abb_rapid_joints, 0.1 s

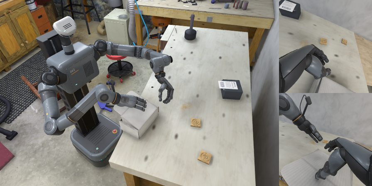R joints 48 41 -32 117 55 -68 54, 585 10 150, -2 51 -86, 93 32 17, 86, tips 18 -5 124, 28 98 125, 6 98 125, -17 98 121. L joints 56 54 -31 80 -108 69 -89, 695 130 143, 19 -79 -58, -70 -52 48, 21, tips 17 -28 123, 25 -65 125, 6 -65 125, -14 -65 121. Torso joints 573. Base. Camera 1124 -550 984, -48 53 -70, 78 62 -6
T_ROB_R: MoveAbsJ [47.5,41.2,-31.9,117.0,55.2,-68.1,53.9], vmax, fine, tool0;
T_ROB_R: g_MoveTo 86.2;
T_ROB_R: Set_thumb [17.7,-4.8,123.5];
T_ROB_R: Set_index [28.3,97.9,124.8];
T_ROB_R: Set_middle [5.6,98.0,124.8];
T_ROB_R: Set_ring [-17.2,97.9,120.8];
T_ROB_L: MoveAbsJ [56.1,54.4,-31.1,80.3,-107.7,69.0,-88.6], vmax, fine, tool0;
T_ROB_L: g_MoveTo 20.6;
T_ROB_L: Set_thumb [17.1,-28.2,123.4];
T_ROB_L: Set_index [25.2,-65.3,124.6];
T_ROB_L: Set_middle [5.6,-65.3,124.9];
T_ROB_L: Set_ring [-14.2,-65.2,121.2];
Set_torso [573.1];
Set_base [0.0,0.0,0.0];

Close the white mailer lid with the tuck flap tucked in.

T_ROB_R: MoveAbsJ [45.7,41.4,-32.7,117.9,53.8,-67.2,53.6], vmax, fine, tool0;
T_ROB_R: g_MoveTo 87.0;
T_ROB_R: Set_thumb [16.8,-5.0,123.8];
T_ROB_R: Set_index [28.4,97.8,124.8];
T_ROB_R: Set_middle [5.6,97.6,124.8];
T_ROB_R: Set_ring [-17.0,98.1,120.5];
T_ROB_L: MoveAbsJ [60.9,44.9,-33.6,64.8,-104.4,65.8,-106.8], vmax, fine, tool0;
T_ROB_L: g_MoveTo 20.4;
T_ROB_L: Set_thumb [17.1,-29.0,123.9];
T_ROB_L: Set_index [25.1,-65.3,125.1];
T_ROB_L: Set_middle [5.6,-65.2,125.2];
T_ROB_L: Set_ring [-14.0,-65.1,121.2];
